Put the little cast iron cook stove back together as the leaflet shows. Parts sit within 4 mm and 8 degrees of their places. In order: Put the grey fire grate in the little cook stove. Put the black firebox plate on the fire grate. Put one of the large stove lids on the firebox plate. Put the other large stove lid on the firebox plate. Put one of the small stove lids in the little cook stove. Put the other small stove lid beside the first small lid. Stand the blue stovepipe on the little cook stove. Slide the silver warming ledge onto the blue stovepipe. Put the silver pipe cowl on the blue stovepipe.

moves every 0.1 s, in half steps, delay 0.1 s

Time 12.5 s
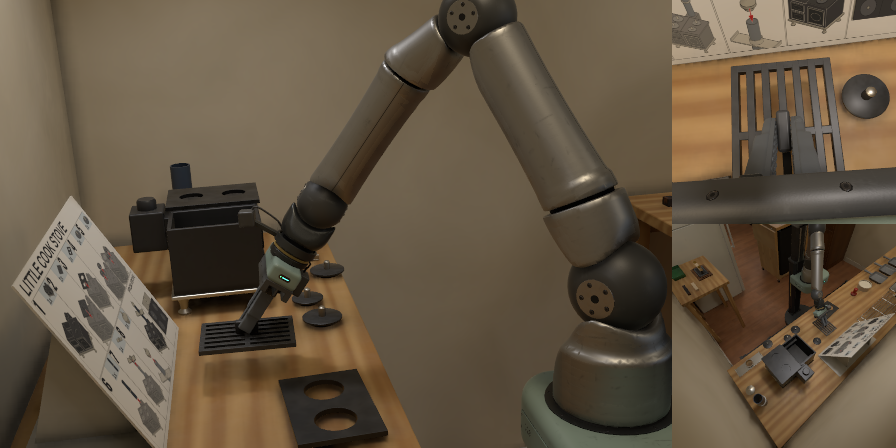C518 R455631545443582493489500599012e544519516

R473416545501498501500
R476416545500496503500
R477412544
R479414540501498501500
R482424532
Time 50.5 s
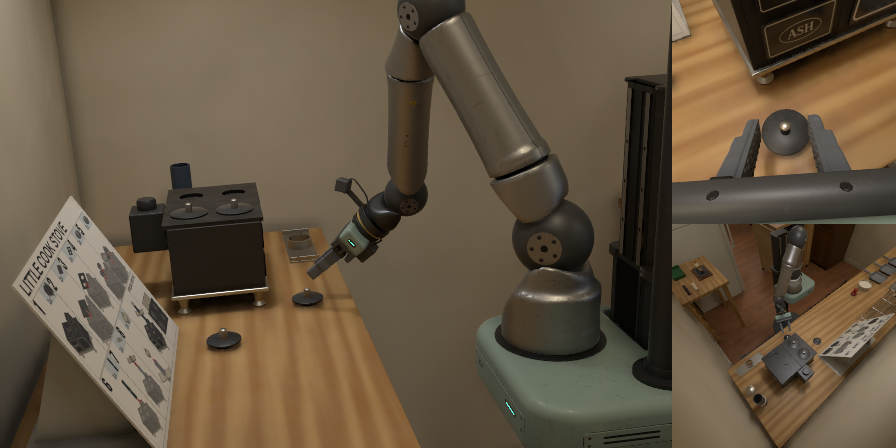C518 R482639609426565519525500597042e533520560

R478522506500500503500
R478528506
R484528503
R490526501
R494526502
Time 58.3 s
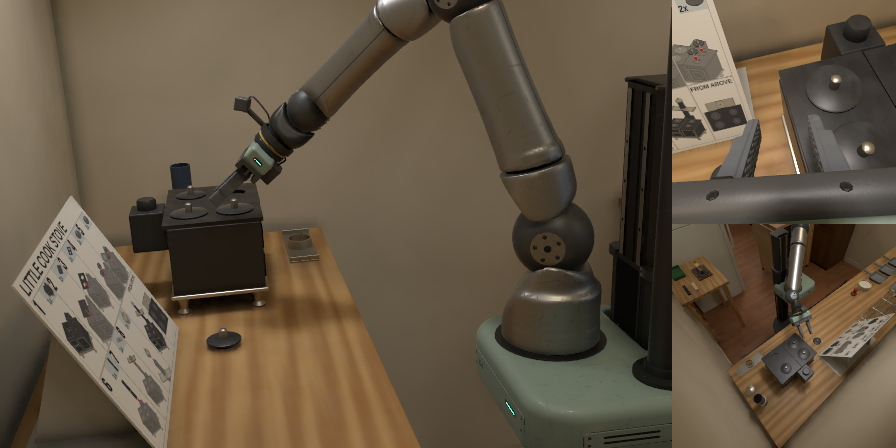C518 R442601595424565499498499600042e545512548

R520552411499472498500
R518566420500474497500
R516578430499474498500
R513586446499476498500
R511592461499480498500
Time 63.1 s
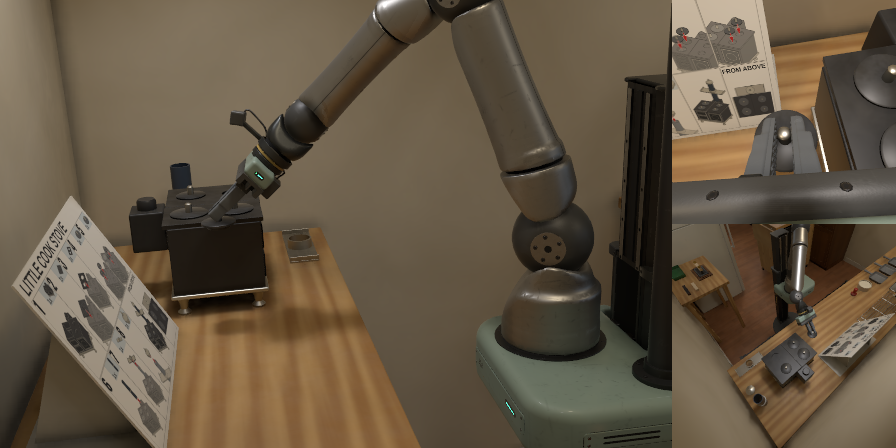C518 R441600594426567497496501600012e544512548

R506466585500516500500
R505480573500512500500
R504490550
R504496531
R502500514
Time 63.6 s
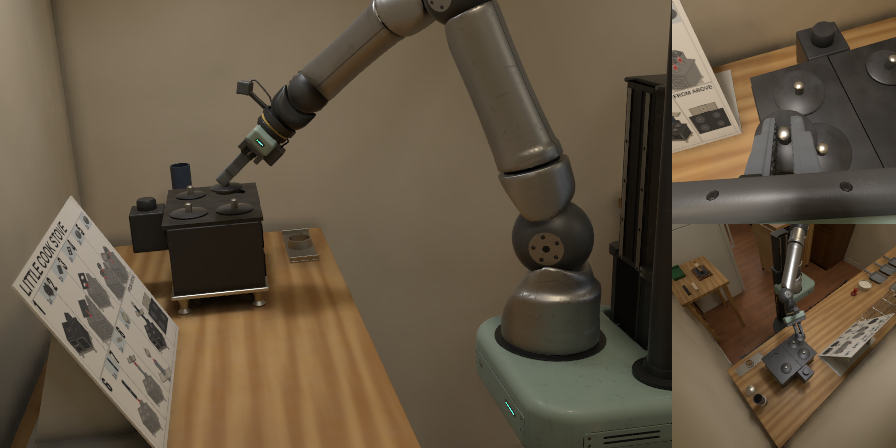C518 R443593613426567504507501600012e542514552

hold
R500498500
hold
B500499500
B501490500
B501476500
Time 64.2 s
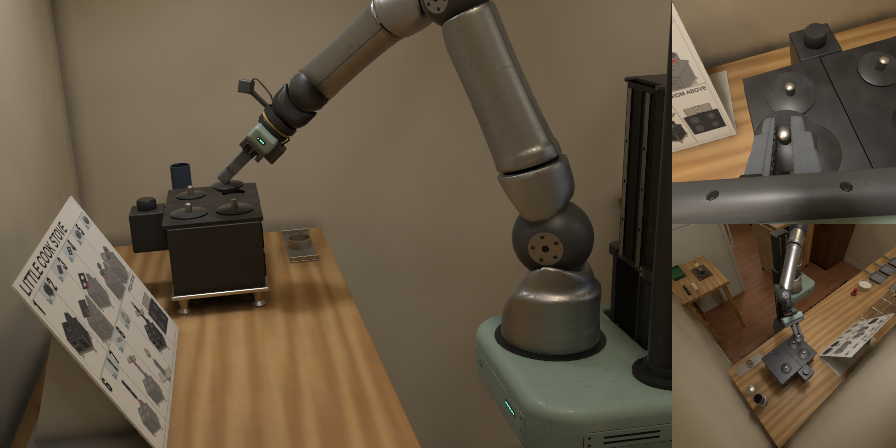C518 R442593615426567505507501600012e541514554

B500461500
B501453500
B502455500
B501464500
B500480500
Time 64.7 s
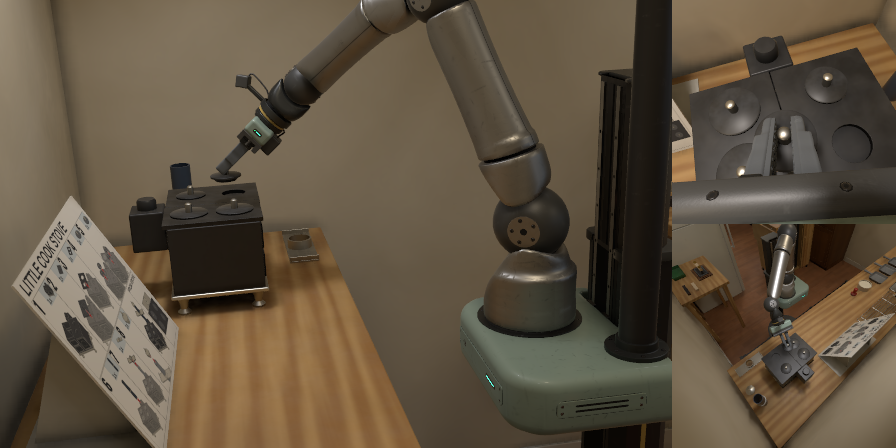C518 R439594637426567504507501600012e538514576

hold
hold
hold
hold
hold
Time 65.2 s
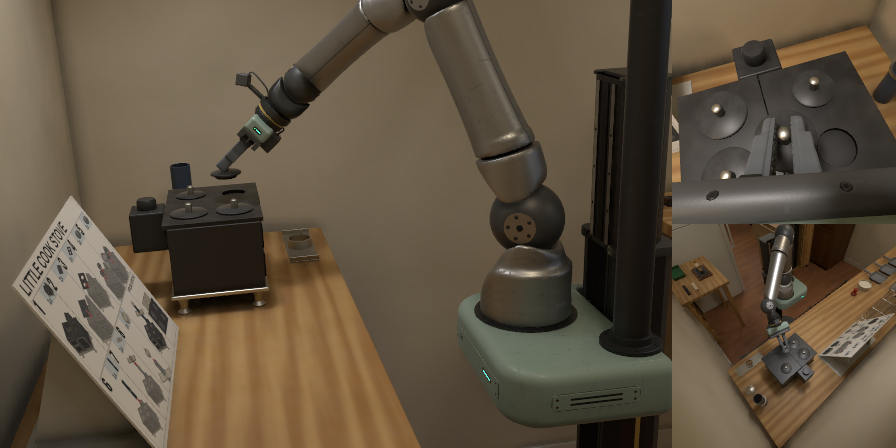C518 R439593638426567504507501600012e538514577

R501502504
R501504510
R500510518500504500500
R500514527500506500500
R499520535500510500500
R500526540500512500500
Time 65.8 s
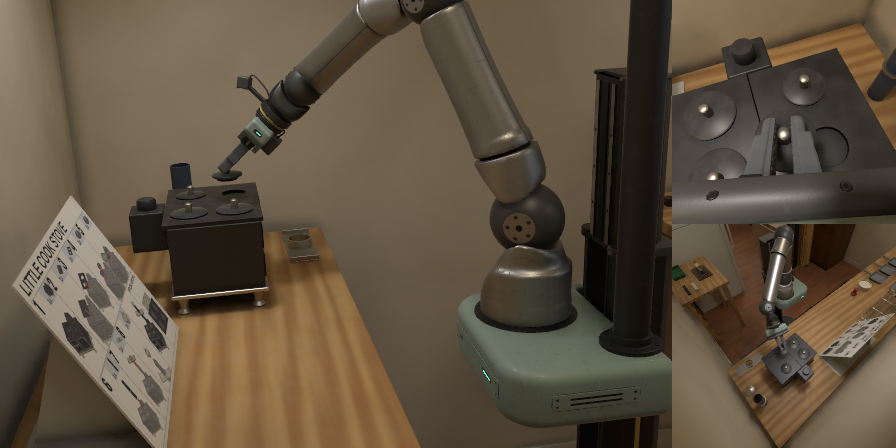C518 R439596643427568507510501599012e535516579

R503522537500514500500
R505516530500514500500
R504510526501510502500
R502512527500506500500
R502516517
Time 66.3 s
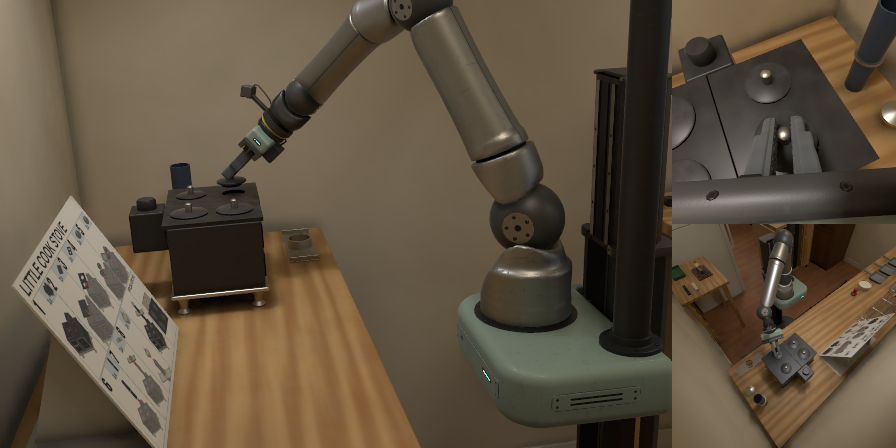C518 R440601652428567515521501598012e531518583

R501520504
R502520499
R500518500
R500512500
R499508498
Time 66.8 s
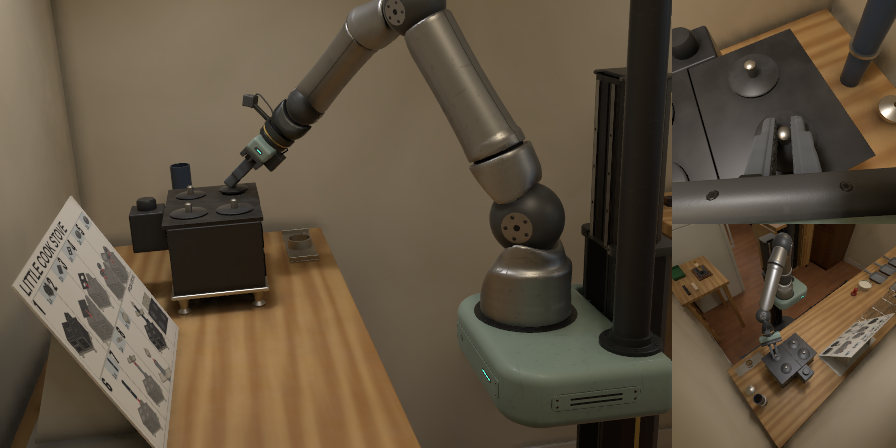C518 R440607654428568515522501598012e530519585

R500506500
hold
hold
R500500500500500500500
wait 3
R500500500500500500530
hold
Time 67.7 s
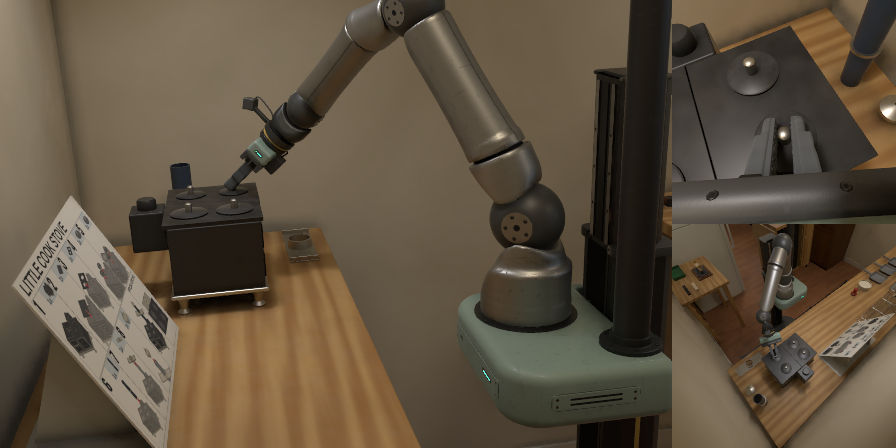C518 R440607654428567515521501598012e530520585

hold
hold
R500496500
R500488500
R498476504
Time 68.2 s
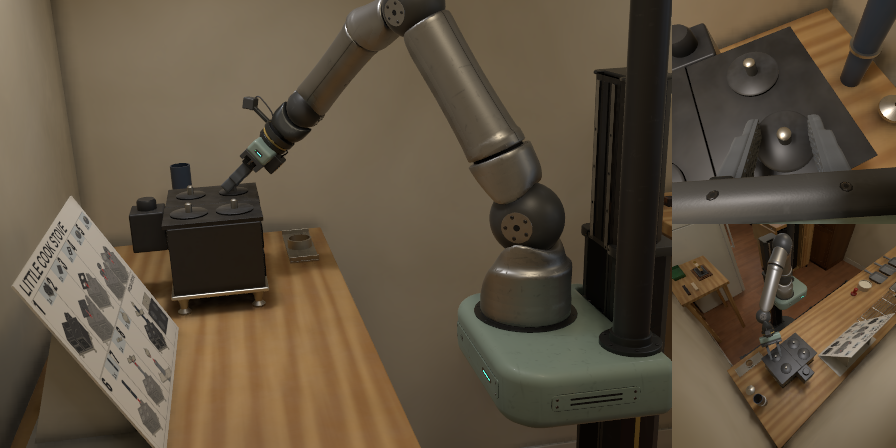C518 R440605654428567515521501598042e530519584

R492462515
R484458533500502503500
R475470554501504504500
R469488570502504506500
R460504585502504509500
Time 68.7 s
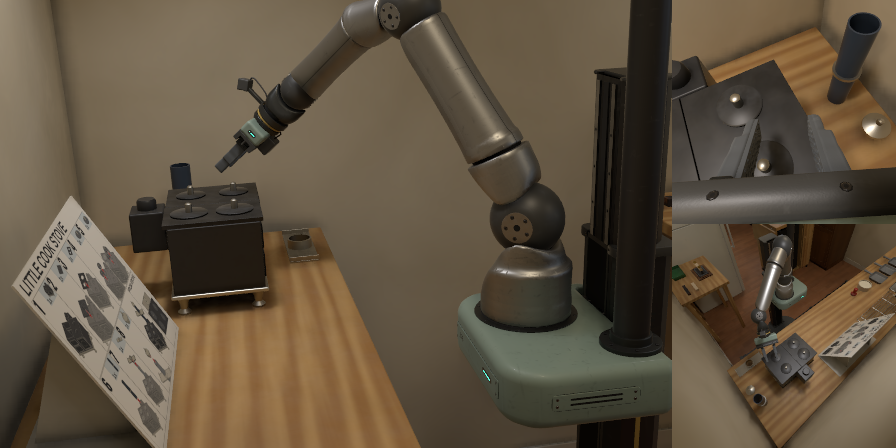C518 R434598665426565517523500597042e526523588

R458518595504506510500
R457528596504506510500
R459528589504504510538
R461526577502504509500
R464520559502504506500
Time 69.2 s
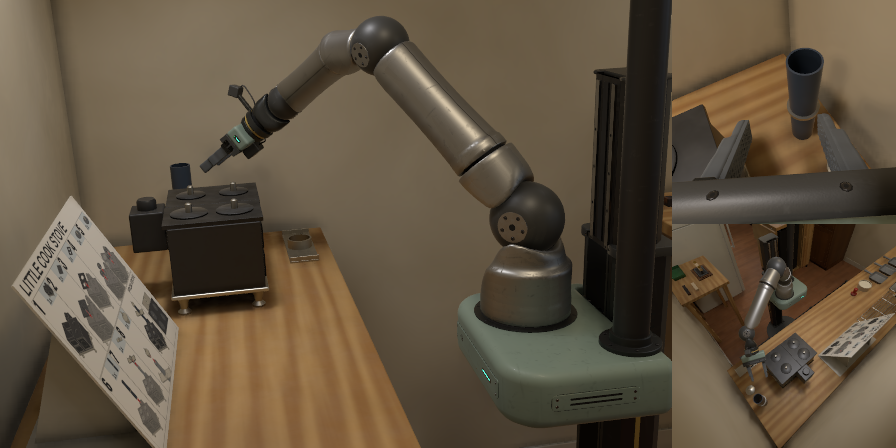C518 R422605691422558522528500596080e515539605

R471512536
R482506519
R492500507
hold
hold
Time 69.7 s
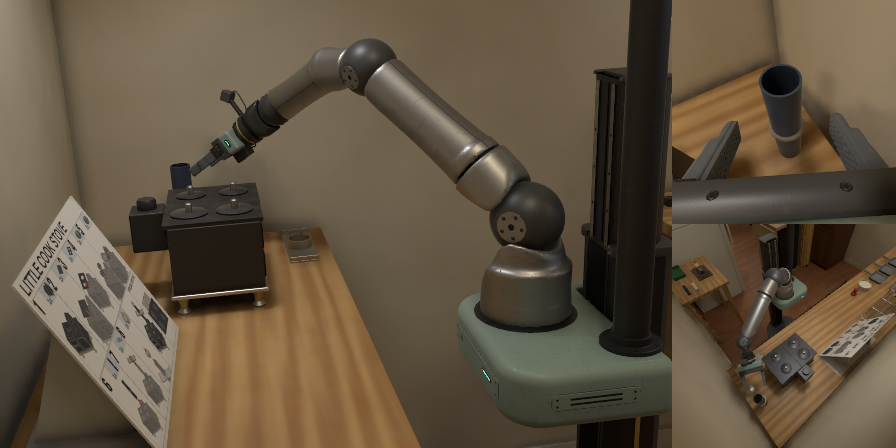C518 R419606695422558523528500596080e512546609

R494504502
R486510505
R473520508
R463526509
R458530510501500502500
R460526512
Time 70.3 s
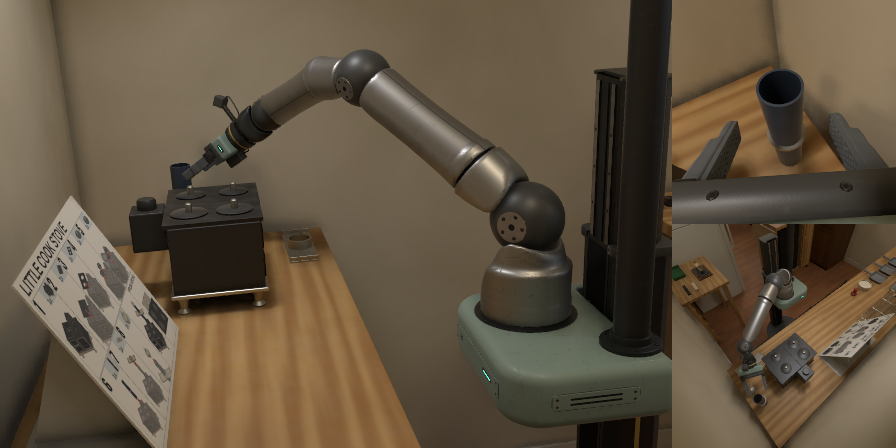C518 R412611697422558523528500596080e507554612

R462520512
R468514509
R476508505
R481504506
R490504504
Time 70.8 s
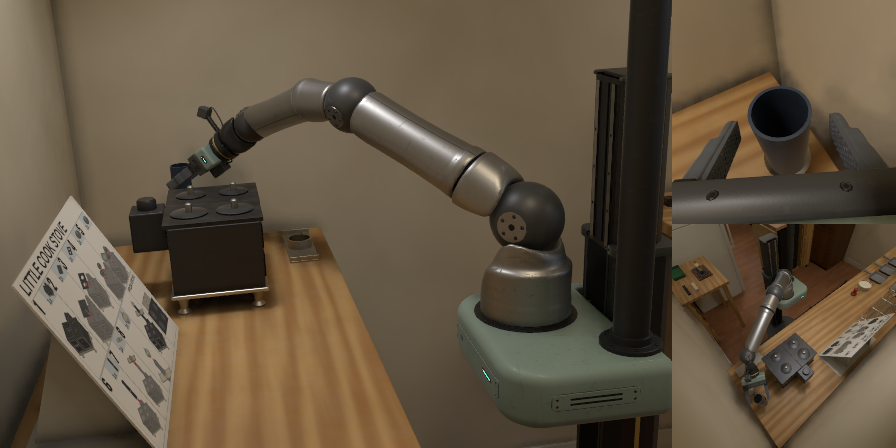C518 R403615699421557523528500596080e503565615

hold
hold
R500500500500500500460
R500500500500500500460
R500500500500500500460
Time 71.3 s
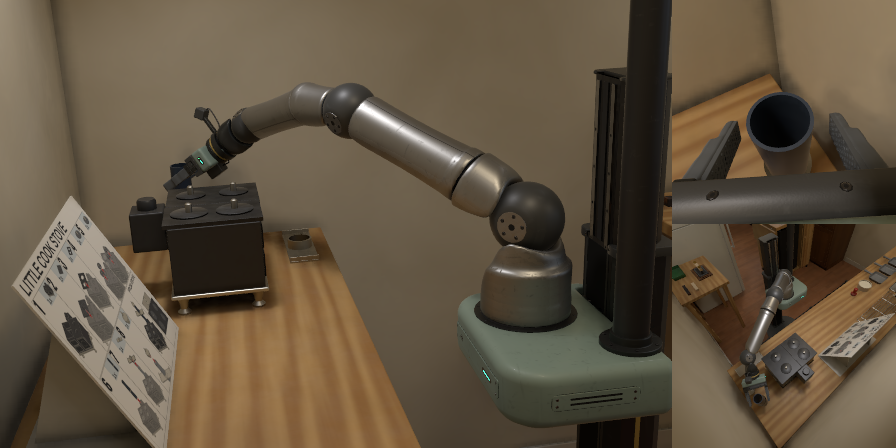C518 R403615700421557524528500596053e503565615

R500500500500500500460
R500500500500500500490
R500500500500500500490
R500500500500500500490
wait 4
R500490500
R500478500
R499452496
R499432493500498500500
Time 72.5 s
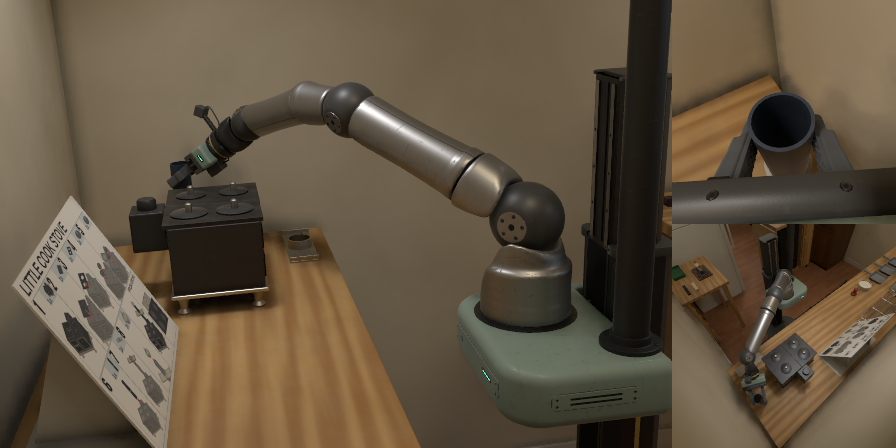C518 R403612700422557524529500596044e503564615

R498412489500494500500
R497404484500492500500
R496400474501492502500
R495400467501492502500
R493406456500490500500
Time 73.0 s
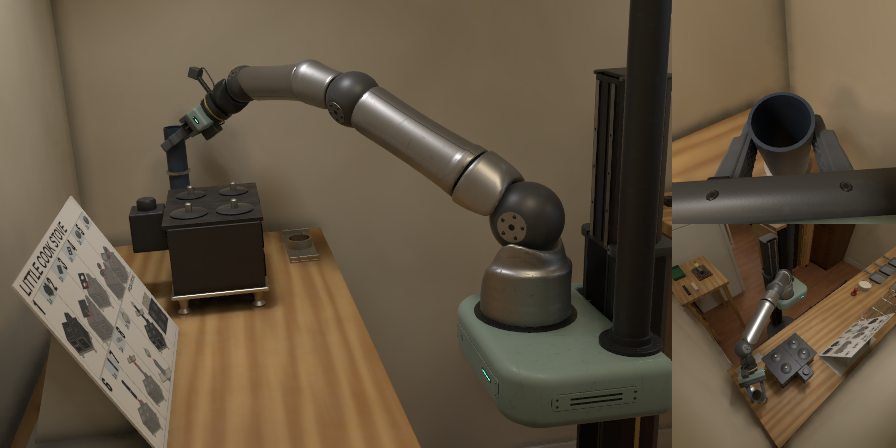C518 R402587695420557519523499597044e506557613

R492412446500488500500
R491420436498488501500
R492426427500490500500
R491440414500490500500
R492452406500488500500e506442434
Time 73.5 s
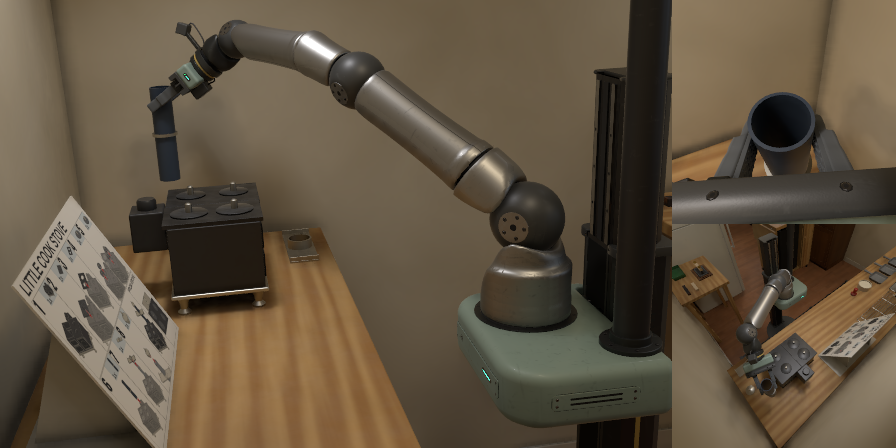C518 R399565677419557511513499599044e508546603

R494466402500488500500e509442428
R494478399500490500500e517444429
R500490397500490500500
R499500399500492500500
R499508408500492500500
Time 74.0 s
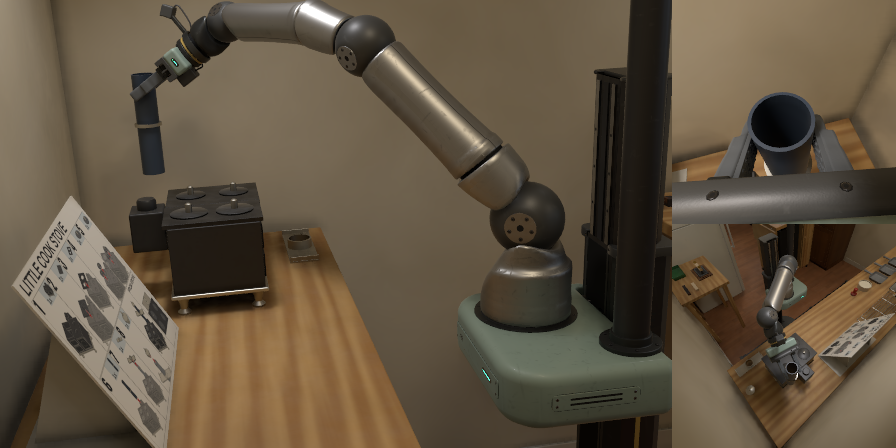C518 R398559647418557502502499600044e513530584

R501514422
R502516442500496500500
R503512458
R502508472
R500506479
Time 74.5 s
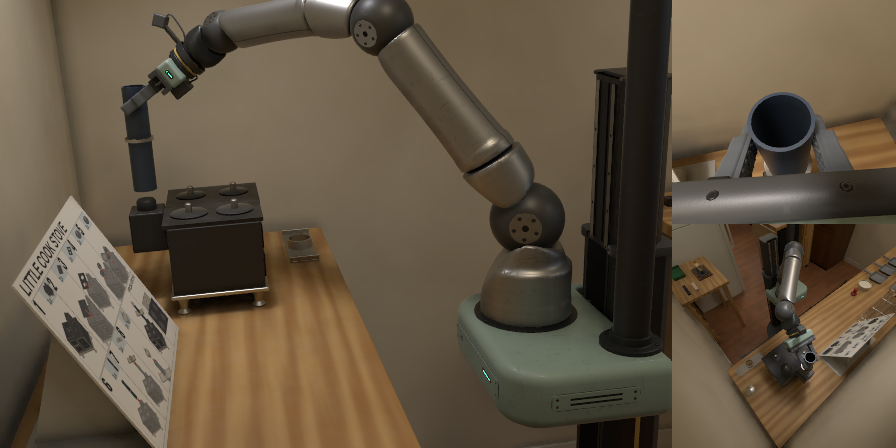C518 R398562633418557500499499600044e517524576

hold
hold
hold
R500500500
hold
R500504500
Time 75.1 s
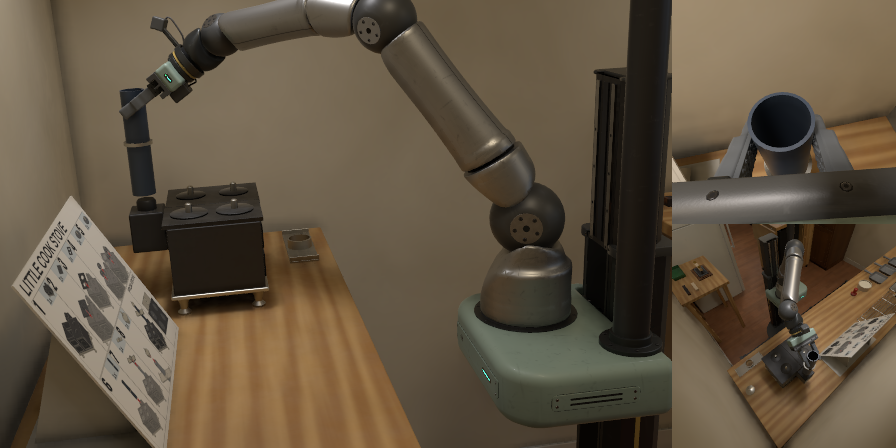C518 R398563630418557500499499600044e518524575

R500510500499498498500
R500514500
R500516500
R502516499
R501516502
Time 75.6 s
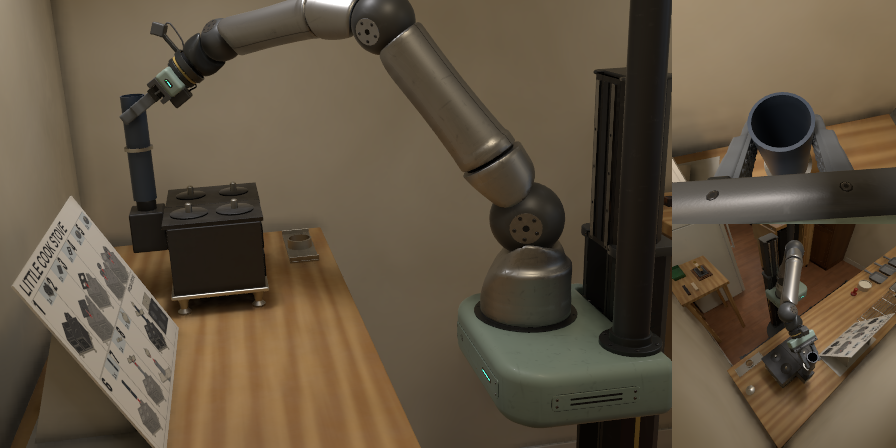C518 R398567631418557499498500600044e517525576

R500516500
R500516500
R502514499
R502510499
R500504500
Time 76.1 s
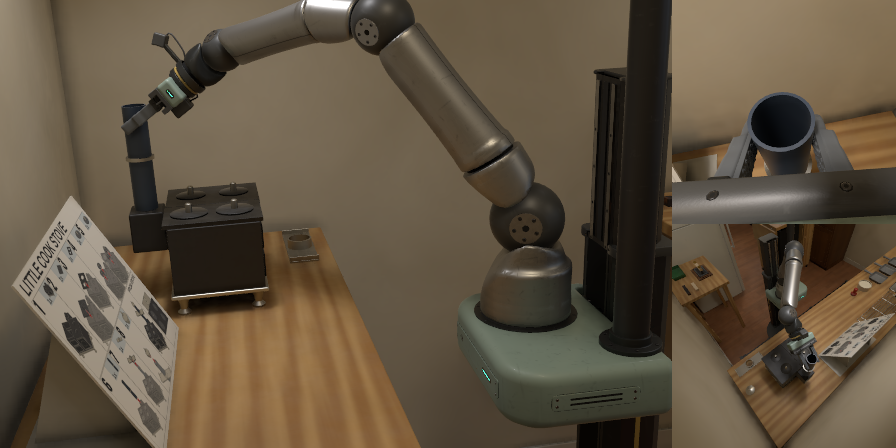C518 R398571630418557499498500600044e517525576

hold
hold
R500500500
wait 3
R500500500500500500535
hold
hold
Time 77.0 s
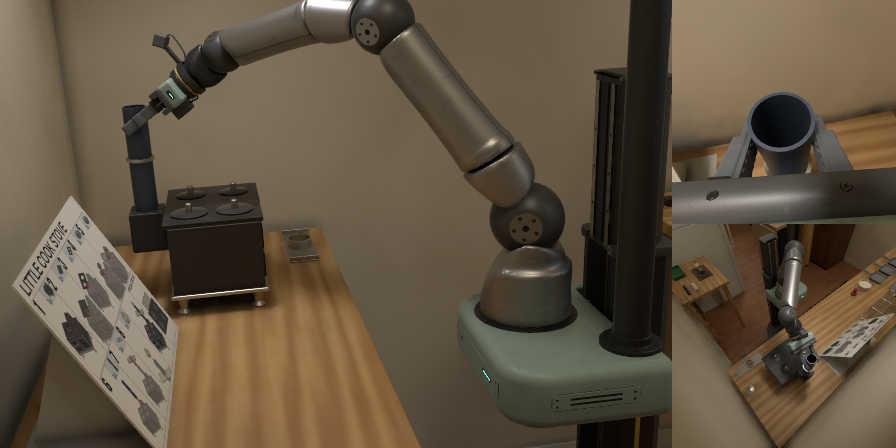C518 R398571630418557499498500600071e517525576

hold
hold
R507504502
R518510503
R538516510
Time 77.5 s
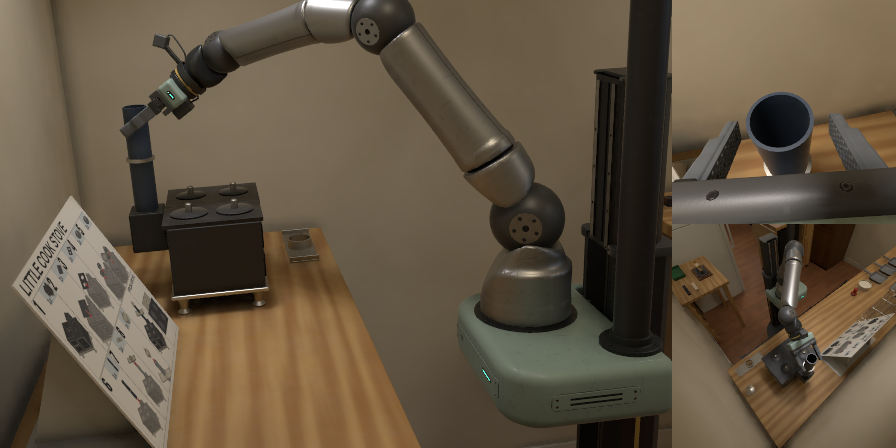C518 R399572631418557499498500600079e518524576

R556520518502500499500
R570528531500502497500
R579534542
R582538551499502498500
R579540556499502498506
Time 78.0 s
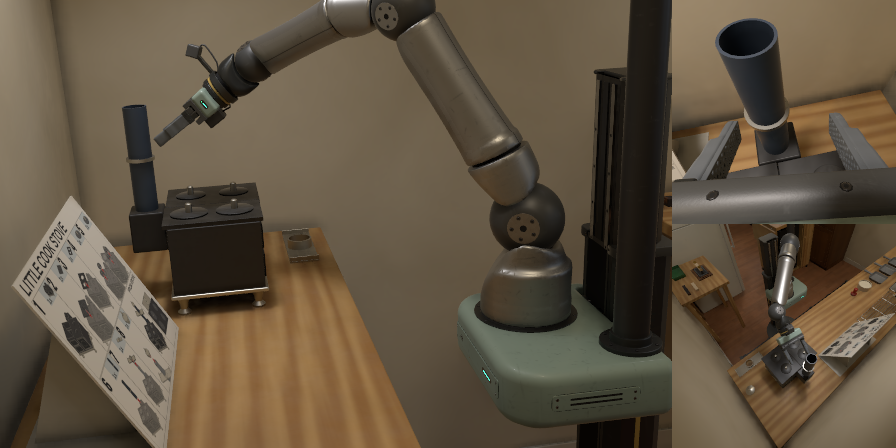C518 R417579639418558500499500600079e528519579

R574542560500502497500
R571544563502504499500
R571546563
R570548564499504498500
R568550565
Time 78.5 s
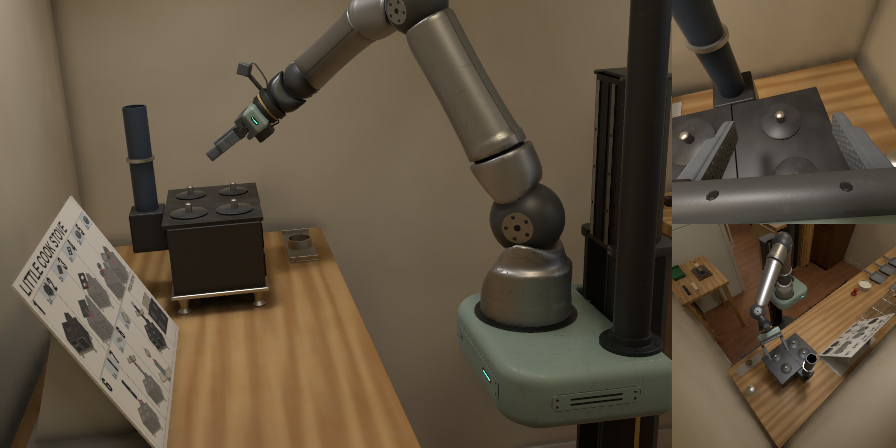C518 R439592657419559502503500600085e531519587

R565550565500502497500
R564552564500504497500
R564554561
R564558561500504497500
R563562559
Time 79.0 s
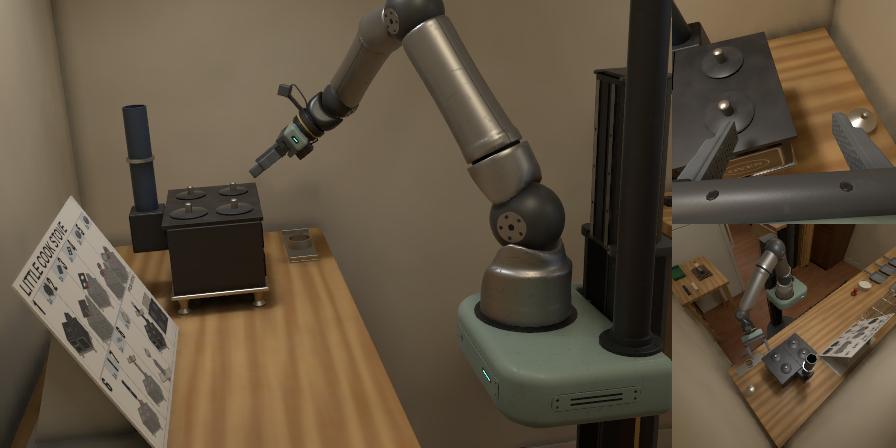C518 R456605673420560504505500600085e531525599

R559566555499504498500
R556572552
R551576546502502499500
R544582541502502499500
R534578529e486544544
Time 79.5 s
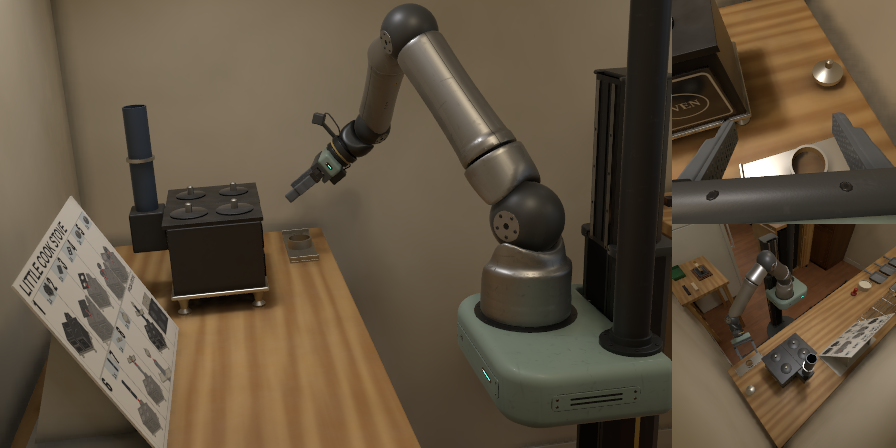C518 R471625687421561507508500600085e530536614

R521572518499502498500e485540534
R511552509
R507534505500502500500
R501516502
hold
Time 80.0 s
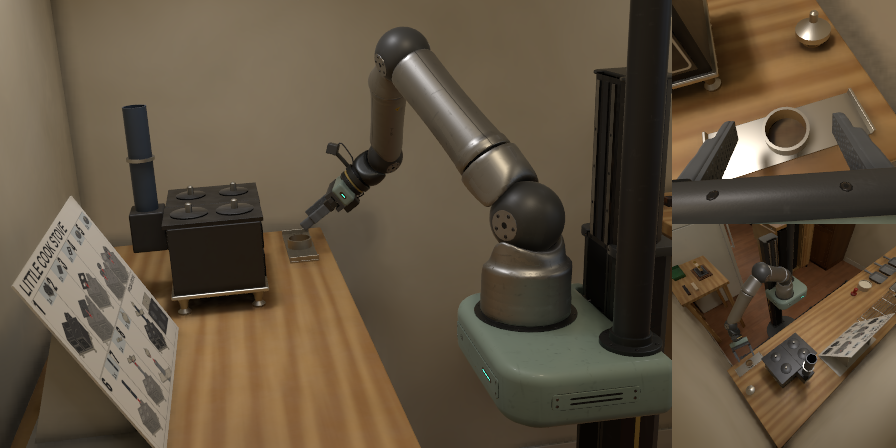C518 R476640690421561507509500600085e527543620

hold
hold
R497504500
R492508499
R482516500
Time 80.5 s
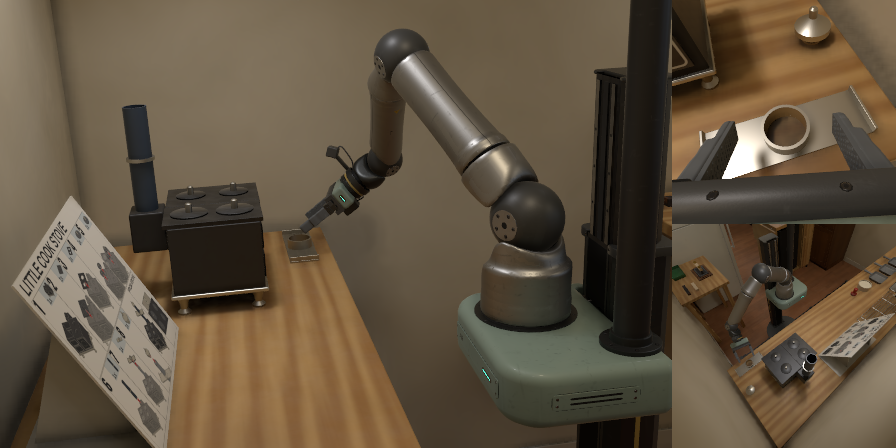C518 R474641691421561507509500600085e527543620

R477522501
R479528503
R483528502
R490526501
R493526501
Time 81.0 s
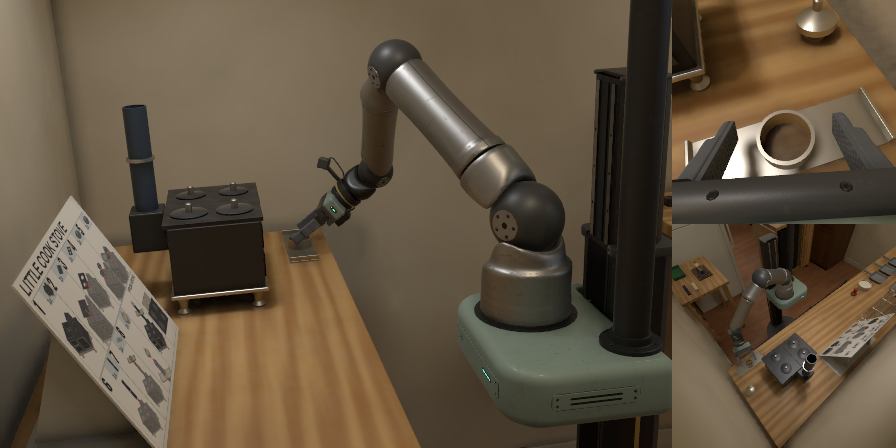C518 R470648691421561507509500600085e524548623

R496520501
R500514500
R502506499
R500502500
hold
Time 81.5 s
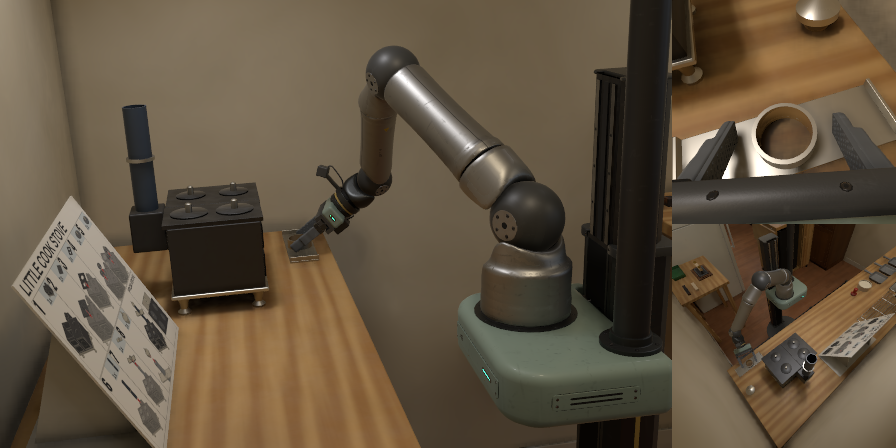C518 R469651691421561507509500600085e523551624

R500500500502500499460
R500500500502500499460
R500500500500500500460
R500500500498500501460
R500500500500500500490
R500500500499500498490
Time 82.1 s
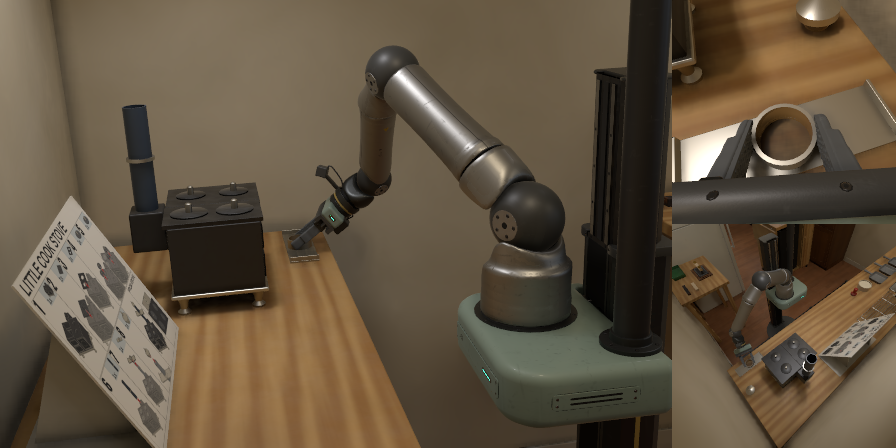C518 R469651691421561508509499600053e523550624

R500500500500500500490
hold
hold
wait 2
R500490500
R500476500
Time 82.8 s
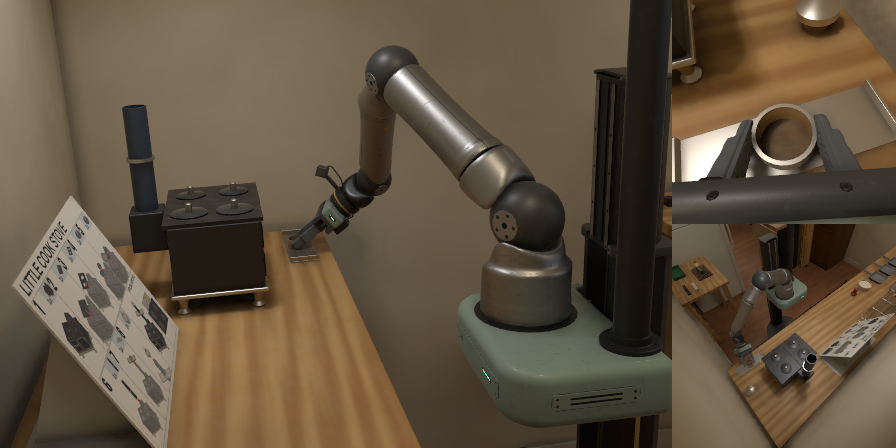C518 R469651691422562508509499600053e523550623

R497450500
R496430498
R493410495
R489398494
R484394490
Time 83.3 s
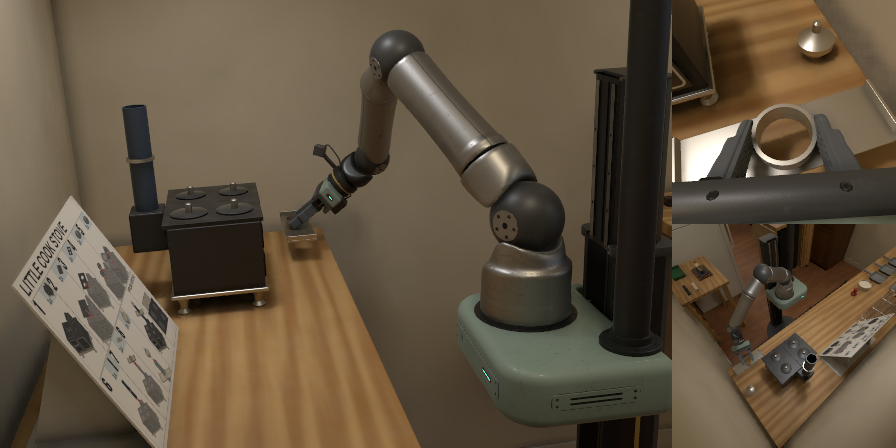C518 R468634690422562508510499600053e526539615

R482396489
R477398486e507462454
R471400483
R466402479
R463402476
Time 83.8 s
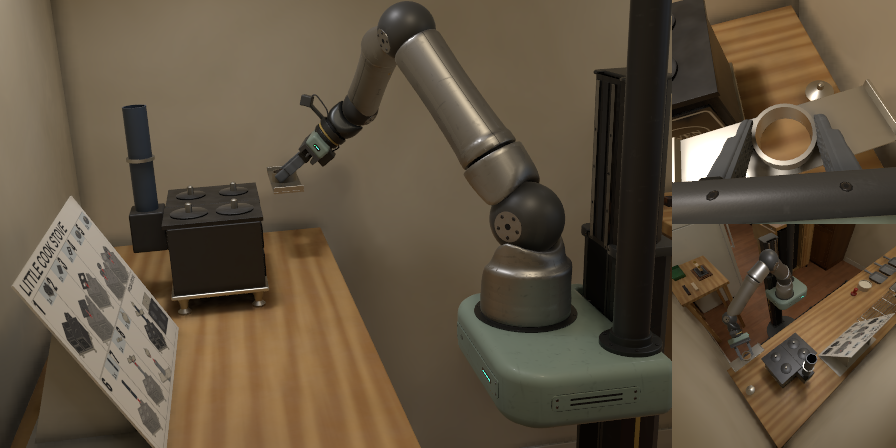C518 R460603686422562508509499600053e529528603

R459406472
R454410469
R451412466
R447416461
R445420455
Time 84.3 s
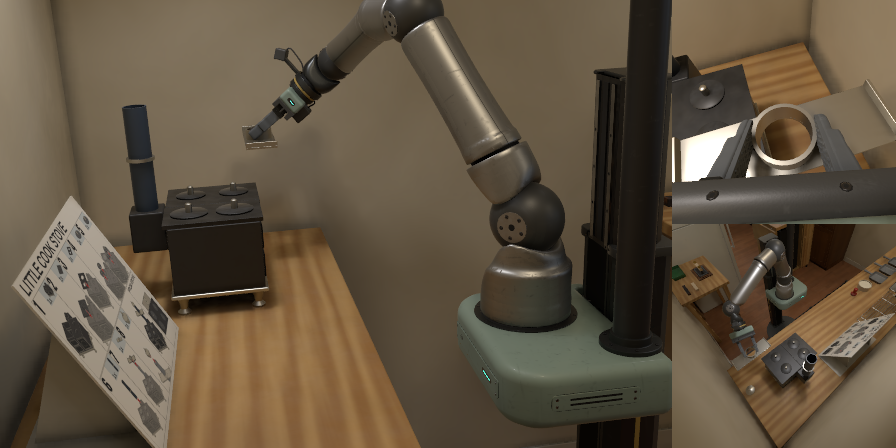C518 R449581678422562508509499600053e531522592

R442426452
R438432448
R436436445
R436442442
R435448438
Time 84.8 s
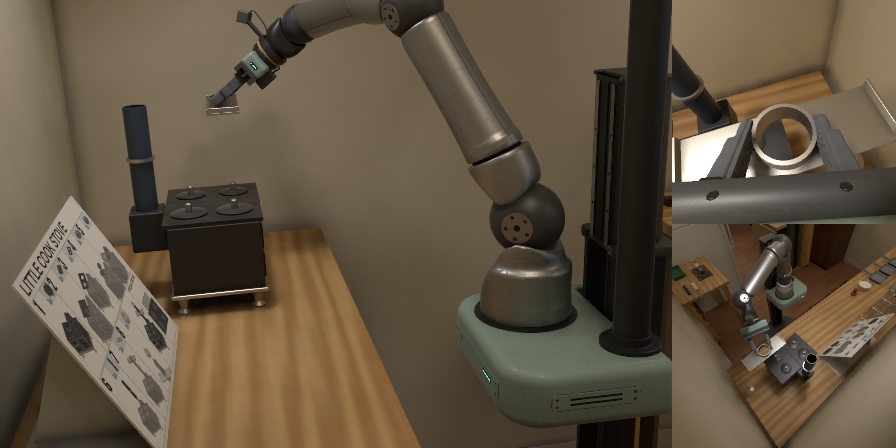C518 R432562664422562508509499600053e528520584

R431456433
R430464429
R431474427
R433482426
R439492431
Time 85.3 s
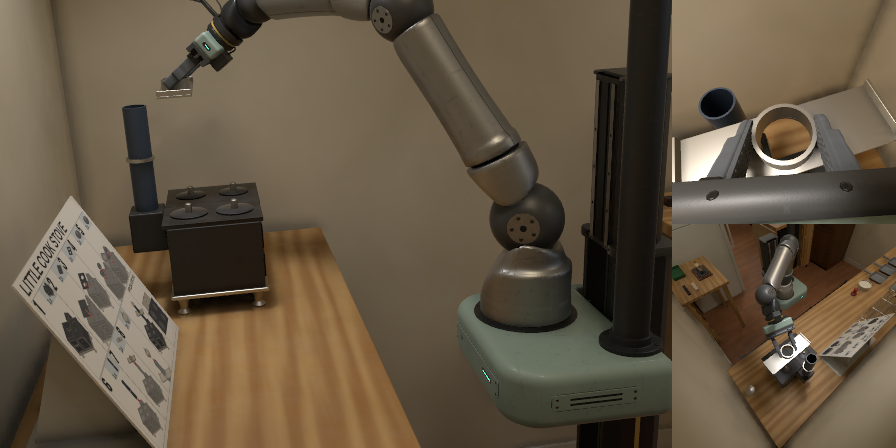C518 R413552645422562508510499600053e523521576

R447500440
R462506456
R474506470
R482504479
R487504485498500501500
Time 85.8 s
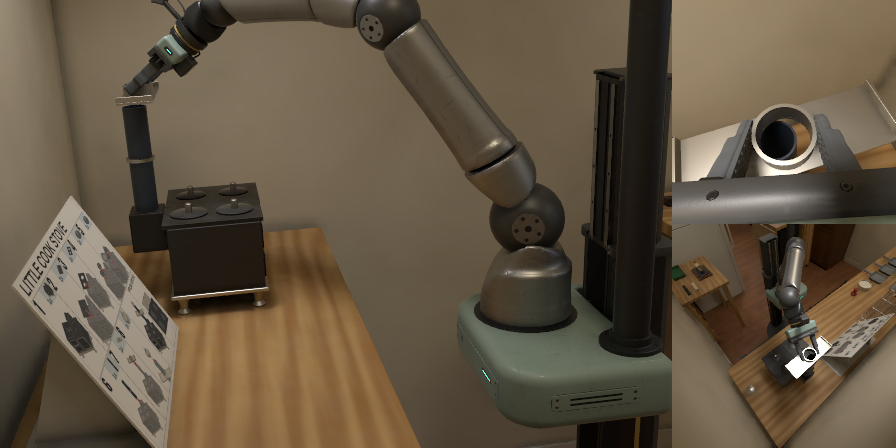C518 R401553632422562508510499600053e518523572

R493504492
hold
hold
R500502500501500502500
R500506500
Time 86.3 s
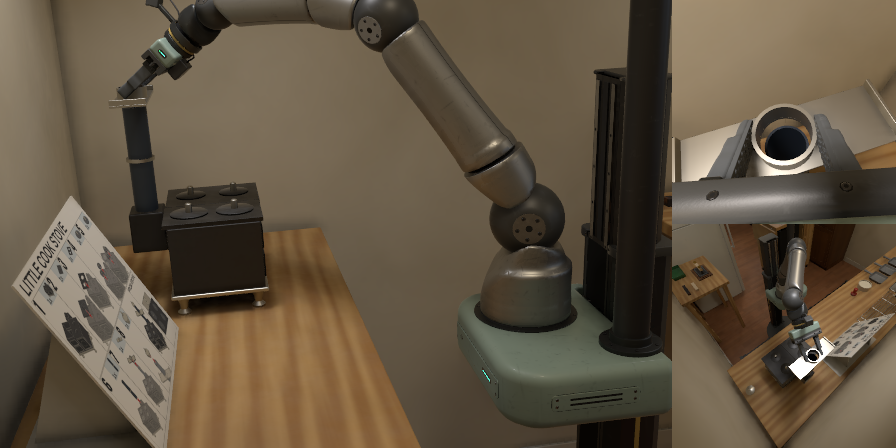C518 R400554631421561508510500600053e518523572

R500510497
R502514499
R500514500
R500514500
R500510500
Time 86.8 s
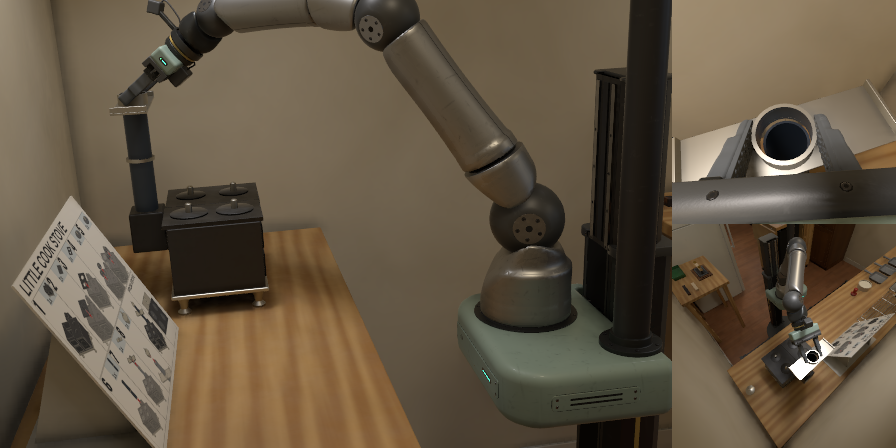C518 R400557631421561508510499600053e518523572

R502506499
hold
R500500500
hold
hold
R503504500
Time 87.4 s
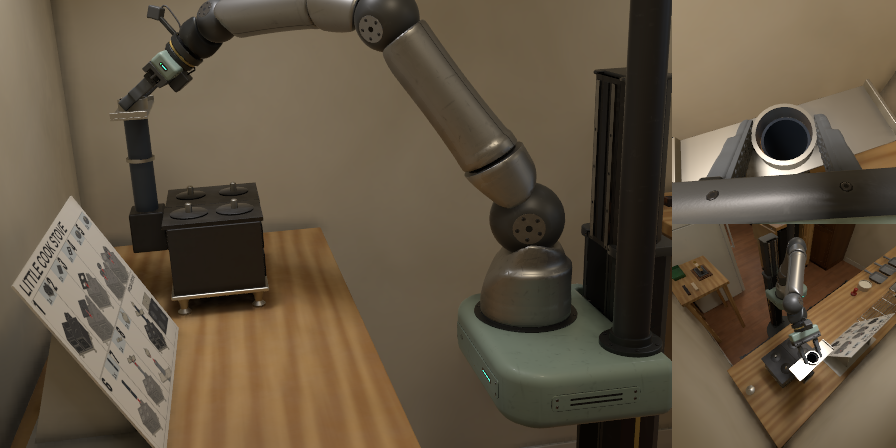C518 R400559631421561508510499600053e518523572

R503512500
R501524502
R501534502
R501546502
R502554499
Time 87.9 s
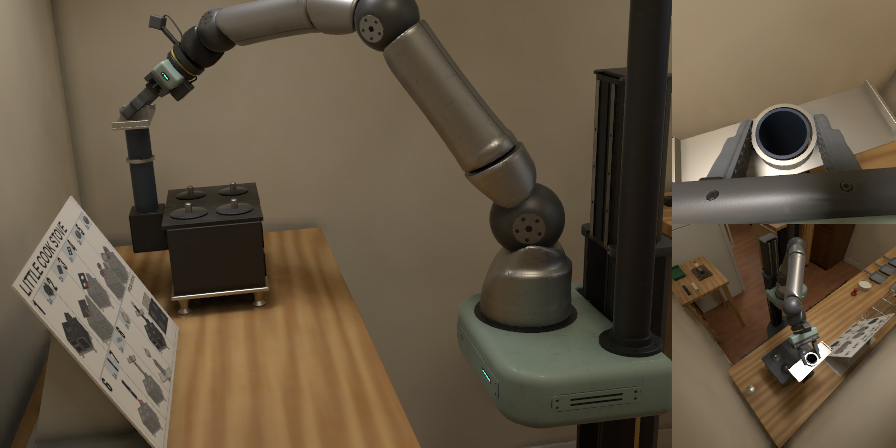C518 R400567631421561508509499600053e518523572

R502556499
R500550500e492506499
R501538502
R502528499
R503516500
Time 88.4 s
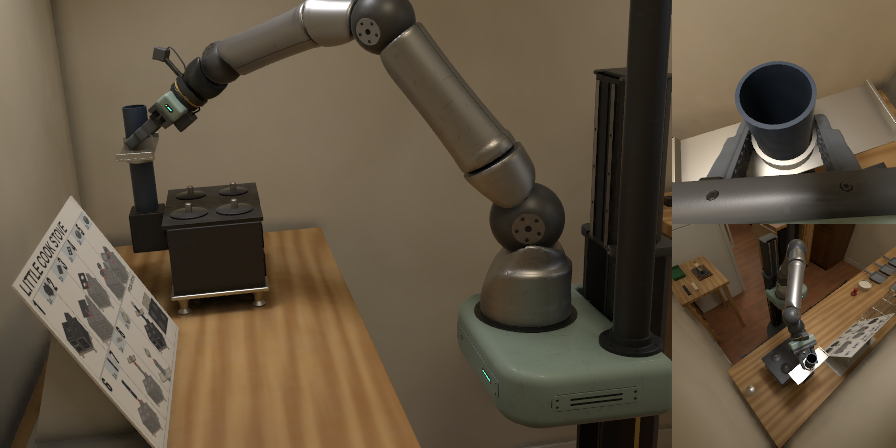C518 R400579631421561508509499600053e517524573

R500510500
R500506500
hold
hold
hold
R500500500
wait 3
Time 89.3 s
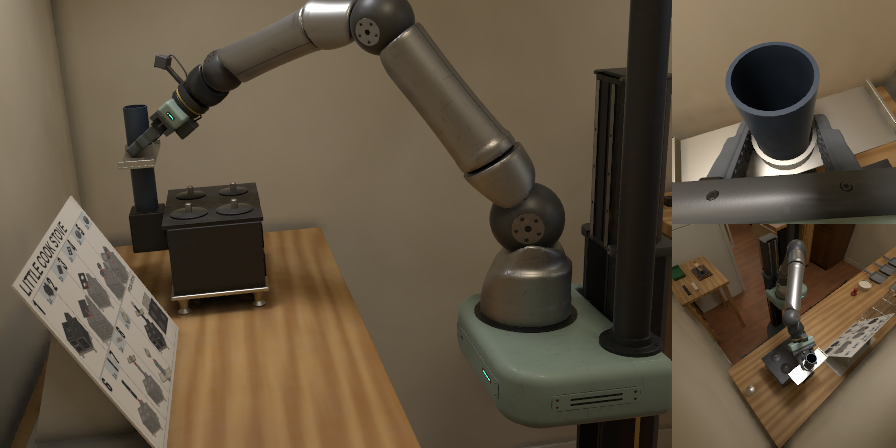C518 R400581631421561508510499600053e517524573

R500500500500500500533
hold
hold
hold
R503498500
R510494499
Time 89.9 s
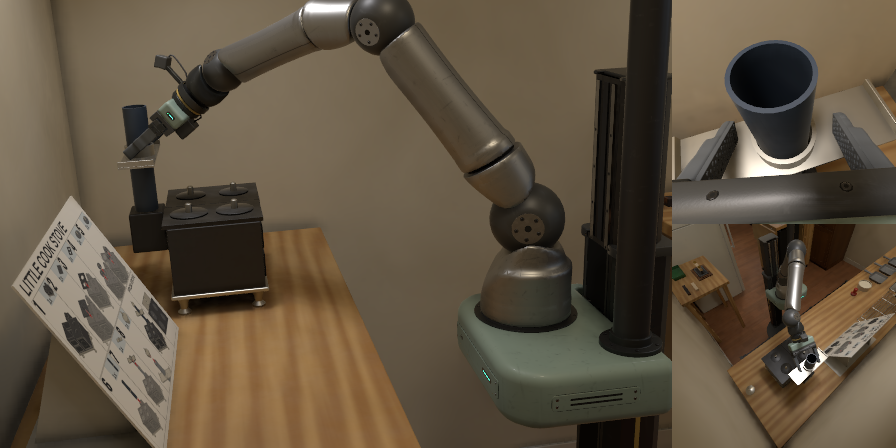C518 R400581631421561508510499600086e517524573

R524488500
R544476504
R560468514
R573464526
R575470540501502502500
